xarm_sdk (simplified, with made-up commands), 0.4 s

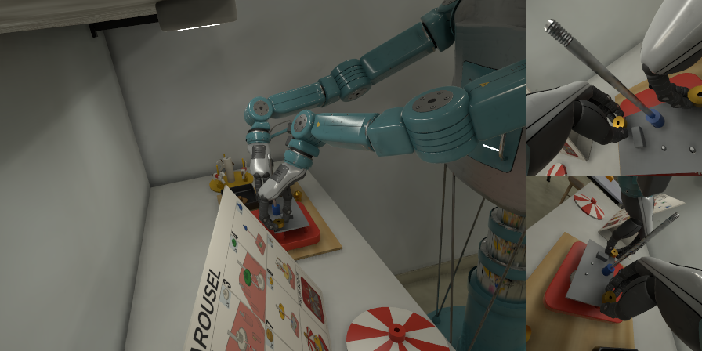R 599 -136 882, 0 -1 -100, 24 97 -1, 20, tips 15 29 125, 24 63 126, 7 64 126. L 584 -12 883, 0 0 -100, -89 -47 0, 19, tips 15 -28 125, 25 -62 127, 7 -63 126. Base. Camera 624 678 1338, -3 -90 -44, -99 9 -13
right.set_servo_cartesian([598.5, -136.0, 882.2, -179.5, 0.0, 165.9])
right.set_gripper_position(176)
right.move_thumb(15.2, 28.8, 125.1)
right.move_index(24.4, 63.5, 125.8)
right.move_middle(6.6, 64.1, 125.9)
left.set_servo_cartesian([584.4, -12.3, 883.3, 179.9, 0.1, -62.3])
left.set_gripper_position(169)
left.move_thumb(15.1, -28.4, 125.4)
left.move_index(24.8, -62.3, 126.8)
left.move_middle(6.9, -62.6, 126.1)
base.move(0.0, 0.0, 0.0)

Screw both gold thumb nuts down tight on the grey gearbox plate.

right.set_servo_cartesian([597.9, -135.9, 881.1, -179.7, 0.2, 126.0])
right.set_gripper_position(33)
right.move_thumb(16.1, 36.5, 122.3)
right.move_index(23.0, 61.1, 124.1)
right.move_middle(6.5, 61.4, 123.9)
left.set_servo_cartesian([584.2, -12.7, 882.7, 179.8, 0.1, -102.3])
left.set_gripper_position(26)
left.move_thumb(16.2, -41.5, 121.1)
left.move_index(22.7, -55.3, 123.7)
left.move_middle(5.9, -58.4, 123.5)
